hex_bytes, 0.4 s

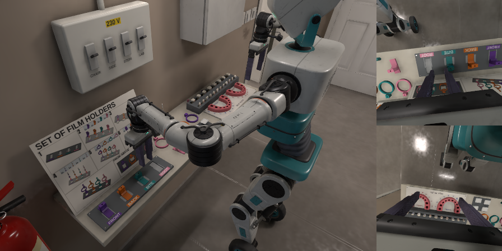R 348 572 1148, 0 100 0, -59 0 -81, 128. L -157 714 662, 0 100 0, -57 -1 -82, 32. Base. Camera 795, 1 63 78, 100 -2 0

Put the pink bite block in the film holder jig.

80080080080080080000087938D83F8057F7789BF9800800800
